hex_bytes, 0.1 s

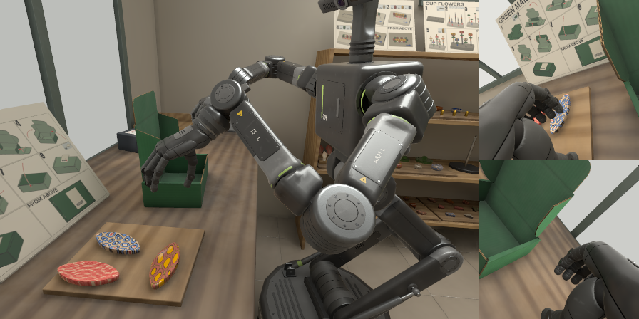R -118 236 977, -19 98 -9, -88 -21 -42, 50, tips 14 15 125, 21 79 125, 4 80 125, -12 80 122, -27 82 109. L -144 259 530, -14 99 -2, 93 14 33, 57, tips 15 -11 124, 21 -83 126, 4 -83 125, -13 -83 122, -28 -86 110. Base. Camera 1167, 1 35 94, 100 -4 0

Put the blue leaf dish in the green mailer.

8008008008008008007B28008008008008008008008008008008008008008008007D87908077E17E772B62D8058108008017EE8007FF7EB7FF7FF7EE80080A7F4800800800800
